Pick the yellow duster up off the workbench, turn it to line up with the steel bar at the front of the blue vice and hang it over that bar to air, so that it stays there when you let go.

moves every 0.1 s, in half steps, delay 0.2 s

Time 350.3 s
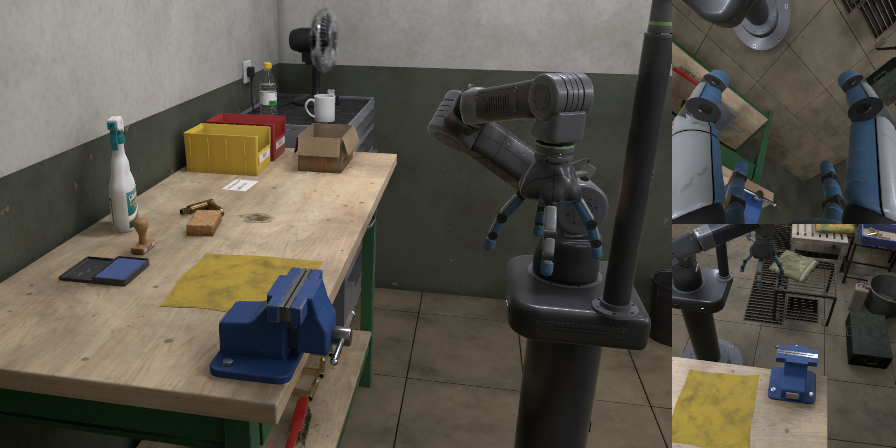C520 R587604511500600500480500402150t500414647i586500647m500586647r414500647e564568596

hold
R486502505500506500500t500506500i494500500m500494500r506500500
R463504515500516500500t500512500i489500500m500489500r511500500
R434506525500526500500i489500500m500489500r511500500
R412506535500536500500t500509499i489500499m500490499r510500499
R397508540500542500500t500506500i489500500m500489500r511500500
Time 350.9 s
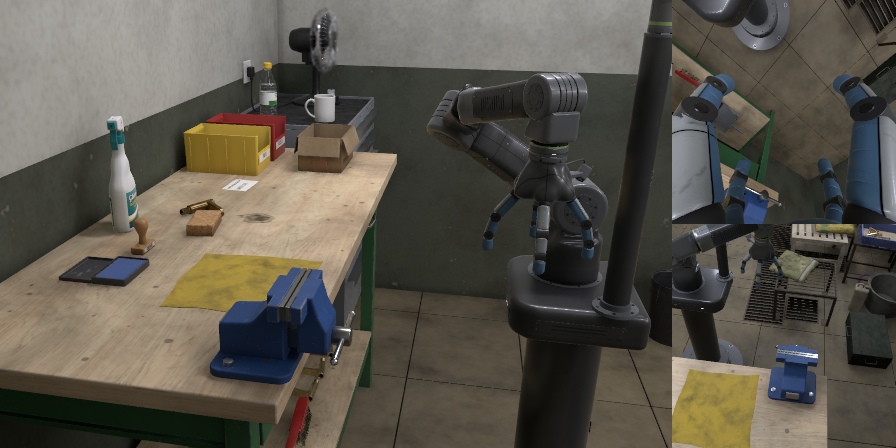C520 R582605513500600500473500404135t500424647i576500647m500576647r424500647e563569599

R389508542500546500500t500506500i489500500m500489500r511500500
R387510543500546500500t500505500i488500500m500488500r512500500
R389510542500546500500t500506500i489500500m500489500r511500500
R387512543500546500500t500507500i489500500m500489500r511500500
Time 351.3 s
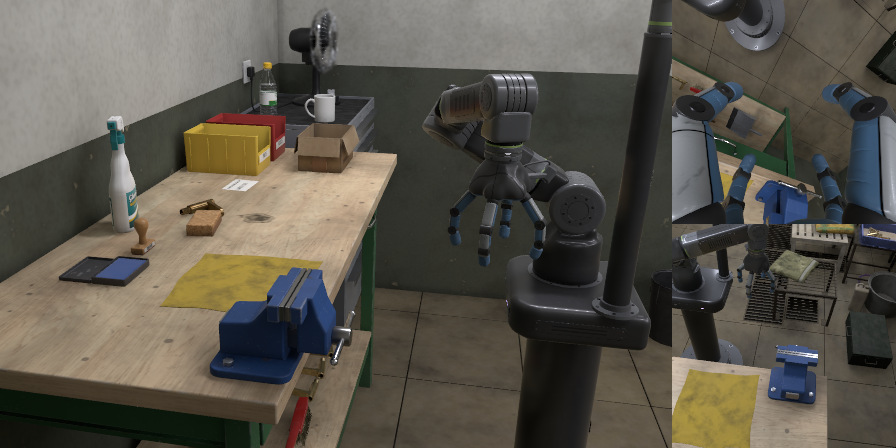C520 R564606520500600500449500414115t500432647i563500647m500563647r437500647e563570608

R387512543500546502500t500508500i488500500m500488500r512500500
R387516543500546502500t500509500i488500500m500488500r512500500
R389518542500546500500t500509500i489500500m500489500r511500500
R387522543500546500500t500509500i495500500m500495500r505500500
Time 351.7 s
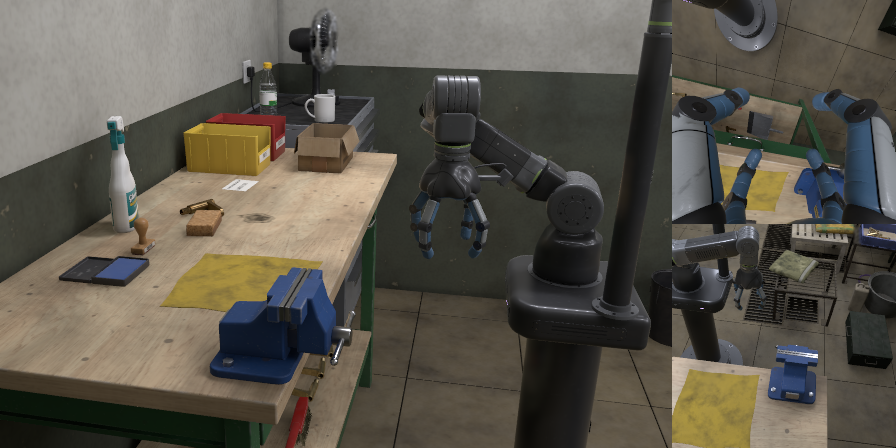C520 R545608527500600500428500431093t500441647i550500647m500550647r450500647e563571613

R389524542500546500500t500509500i496500500m500496500r504500500
R389526542502546502500t500503500
R387526543500546502500t500508499i485500497m500484497r516500497
R387526543500546502500t500503500i499500500m500499500r501500500
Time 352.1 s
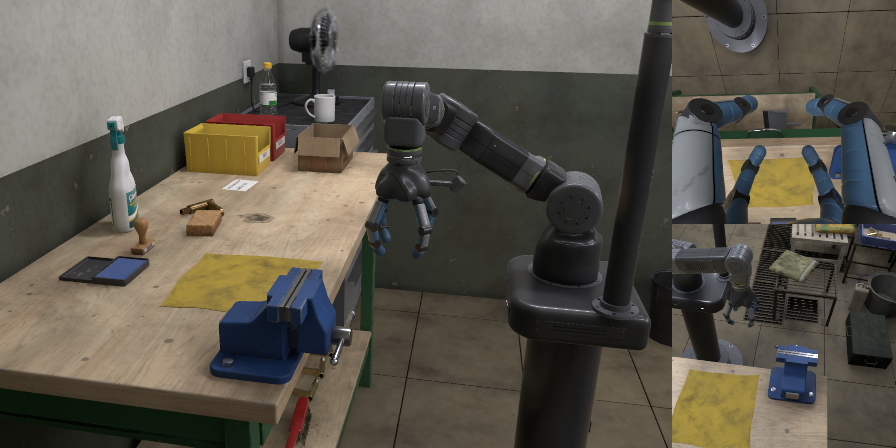C520 R526612534501600500412500453077t500451647i544500647m500544647r456500647e562573615

R387526545500546502500t500505500e485524483
R389526542500546500500
R389526542500546500500t500502500
R389526542500546500500
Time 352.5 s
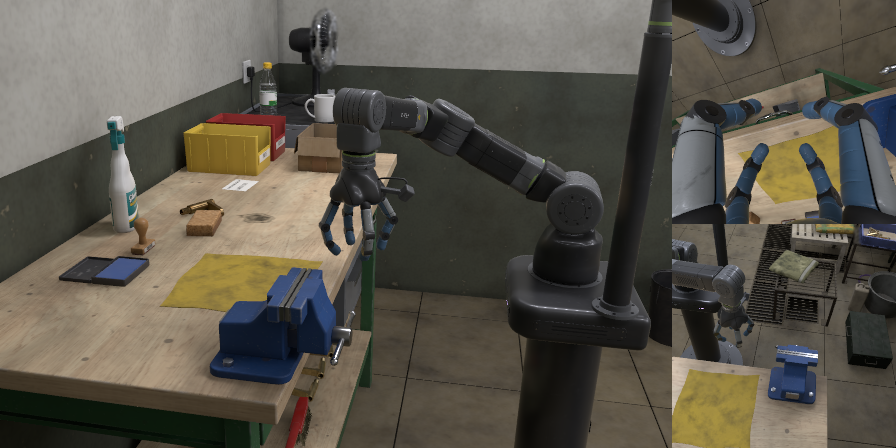C520 R506617542500600500402500479070t500456647i541500647m500542647r458500647e559577612

R391526542500546502500
R399522540502542502500
R412520533500536502500
R438514523500526502500
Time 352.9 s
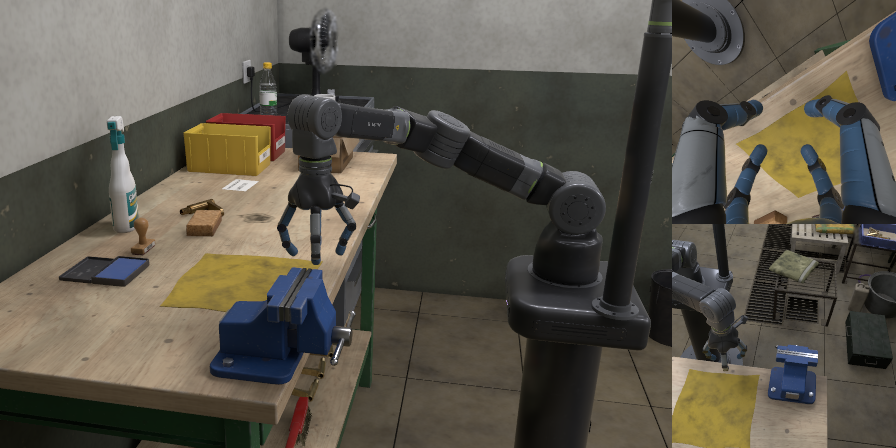C520 R487621549501600500400501506070t500457647i542500647m500543647r457500647e556582604

R467508513
hold
hold
hold
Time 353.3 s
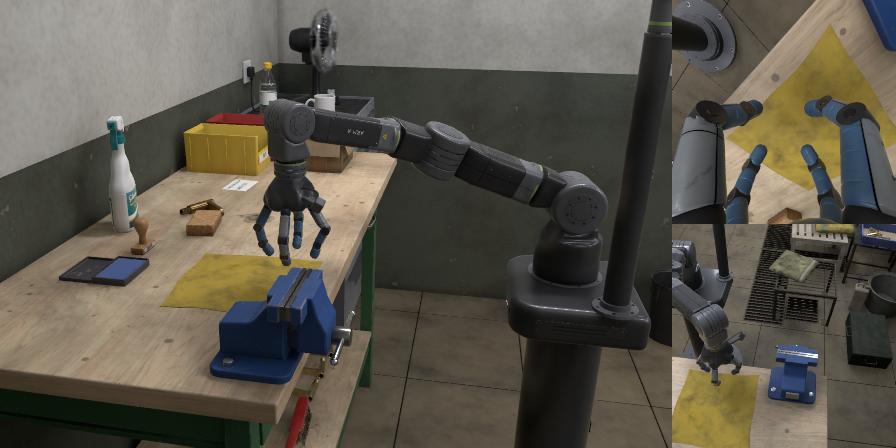C520 R480623552500600500401500517070t500457647i542500647m500543647r457500647e555585597

R498502500
R492518503
R484536505
R479556508
R477564510
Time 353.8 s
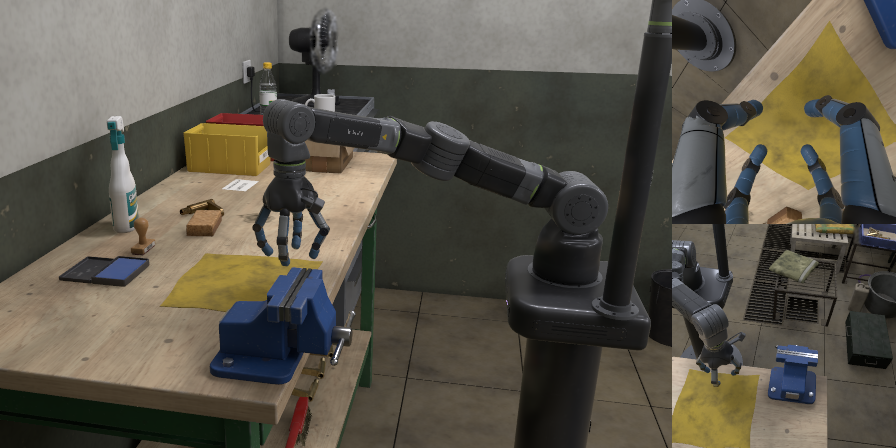C520 R479624552500600500401500517070t500457647i542500647m500543647r457500647e555586597

R481562507
R486554507
R494542502
R496530502
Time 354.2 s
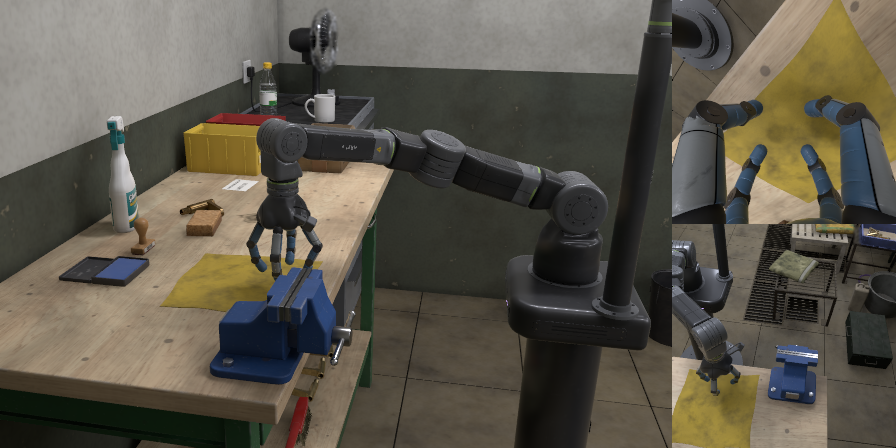C520 R475634553500600500401500517070t500457647i542500647m500543647r457500647e553590597

R500518500
hold
R500508500
Ri501500500
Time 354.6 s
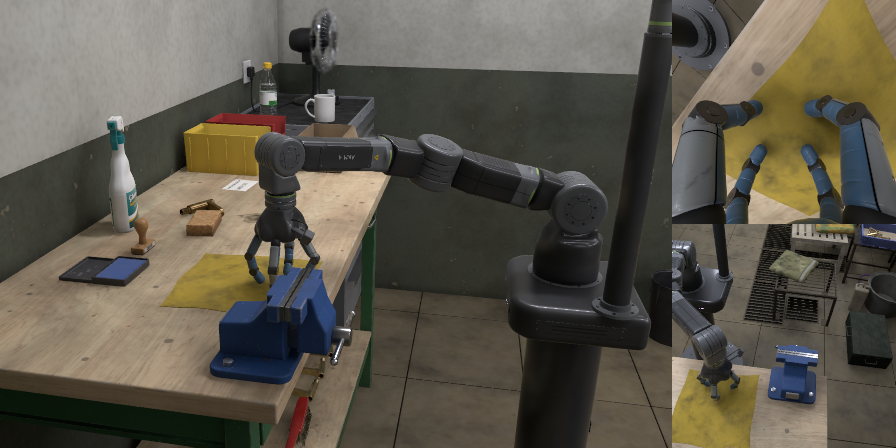C520 R475639553500600500401500517070t500457647i543500647m500543647r457500647e553591599

Rr499500500
Rm500501500
R500506500
Rt500503500i498500500m500498500r502500500
Rt500508500i492500500m500492500r508500500
Rt500512500i488500500m500488500r511500500
Rt500512500i488500500m500488500r511500500
Rt500512500i488500500m500488500r511500500
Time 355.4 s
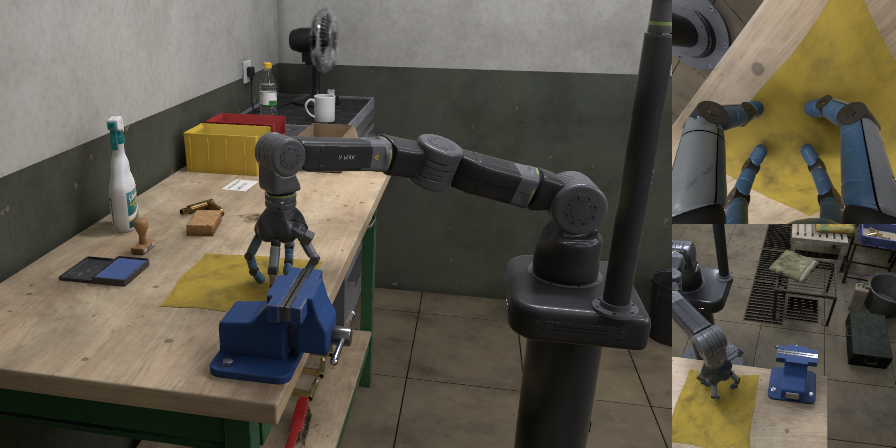C520 R475639554500600500401500517063t500461646i540500647m500539646r461500646e553591599

Rt500512500i488500500m500488500r511500500
Rt500510500i489500500m500489500r511500500
Rt500506498i490500497m500491497r509500497
Rt500517491i474500486m500474486r526500487
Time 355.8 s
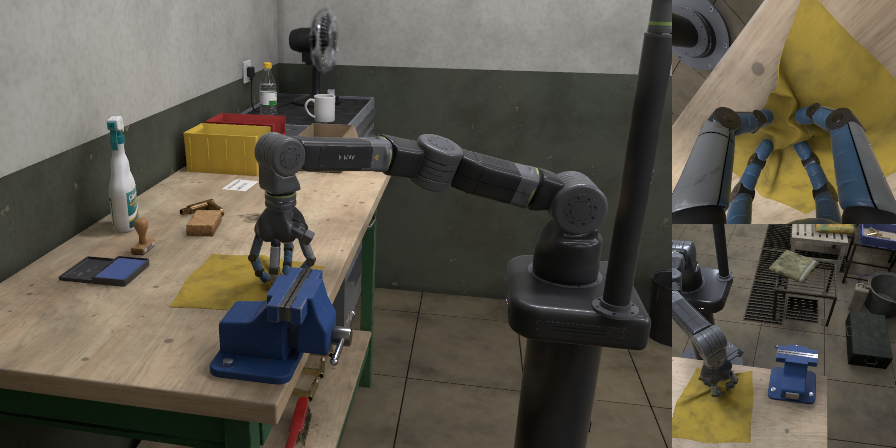C520 R475639554500600500401500517034t500476646i526500647m500526647r473500646e553592599

Rt500527484i463500474m500463474r537500475
Rt500525484i466500475m500466475r534500476
Rt500519488i474501481m500473481r526501482
Ri473501481r527500481
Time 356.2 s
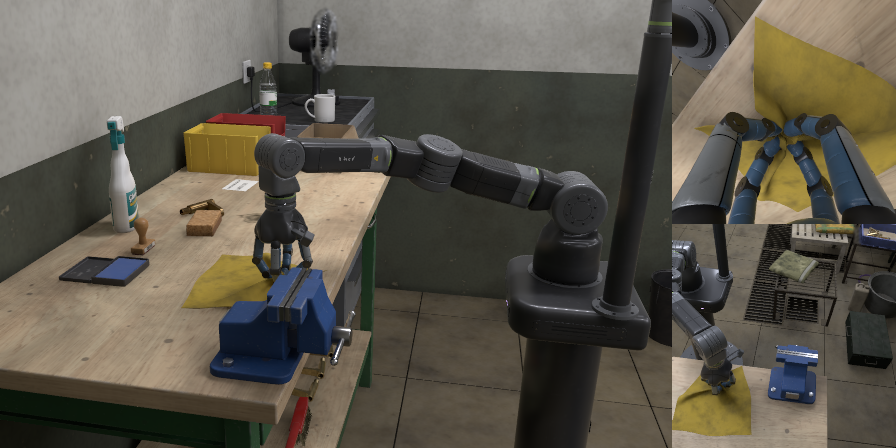C520 R475639554500600500401500517006t500488641i510499640m500511640r489499640e553592599

Rt500519487i473501480m500472480
R500494500t500520487i472501479r527501480
R502486500m500471478r528501479
R506470500
R512452497t500521486i471501478
R518432495
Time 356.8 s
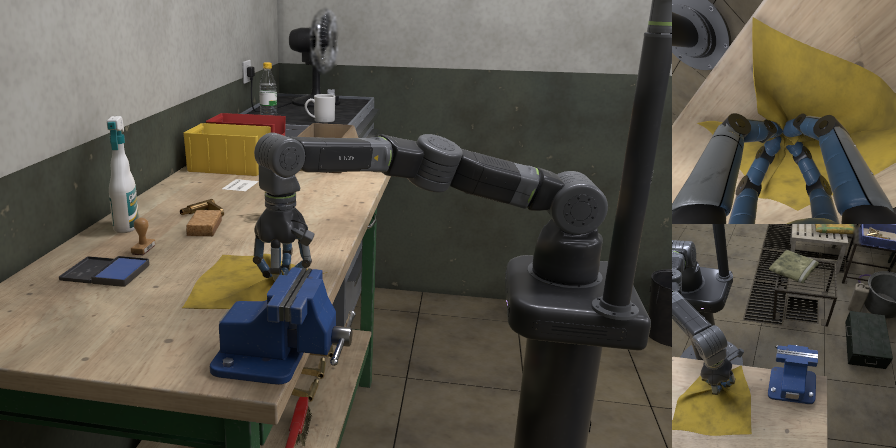C520 R475638554500600500401500517006t500488642i510499641m500510641r490500641e553591599

R523414488
R531402482500498502500m500470478
R536392475498498504500
R542388469498500506500r529500478
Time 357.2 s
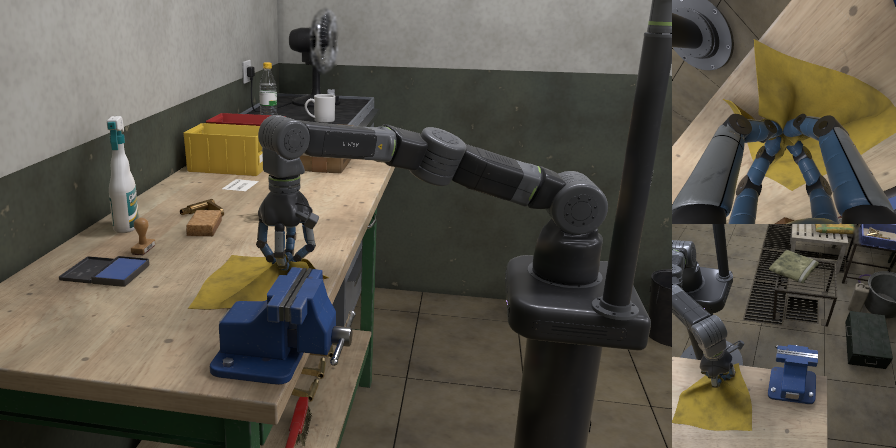C520 R478626552500600500401500517006t500489642i510499641m500511641r490500641e555585597

R545388465498500506500
R549392456496502506500m500470477
R554400450496502506500
R560412439494504506500
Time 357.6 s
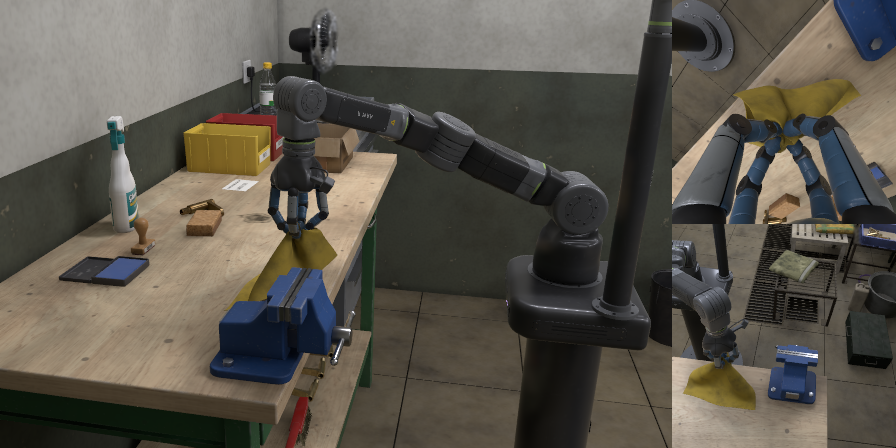C520 R485607547496600499401496516006t500488643i510499641m500510641r490499641e560576594

R565426429495504508500
R563438429494504506500e527460488
R555450434494504506500
R541464453496504504500
